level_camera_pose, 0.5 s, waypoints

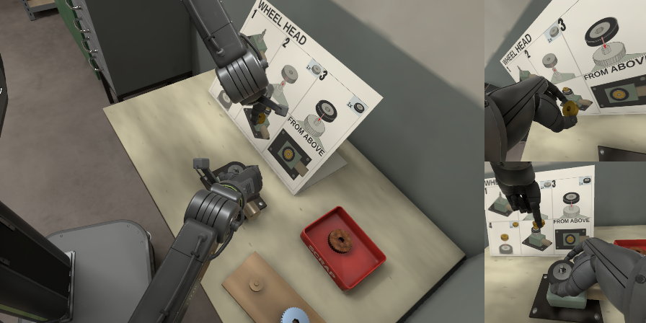R 37 560 358, -25 71 66, 94 0 35, 32, tips 12 9 105, 12 69 105, 5 38 53, -9 36 47, -18 35 43. L 83 504 476, 0 100 0, -42 0 -91, 14, tips 13 -20 104, 13 -57 105, 6 -37 53, -8 -36 47, -18 -35 43. Base. Camera 1458, 7 82 57, 100 -9 0
R509640340475571566594500535032t500500500i500500500m500500500r500500500l500500500 L521626369500600500458500409014t500500500i500500500m500500500r500500500l500500500 B500500500

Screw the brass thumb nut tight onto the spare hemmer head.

R509640339475571566594500535038t500496500i500504500r500499500 L521626369500600500458500409000t501484495i502516495r500501500
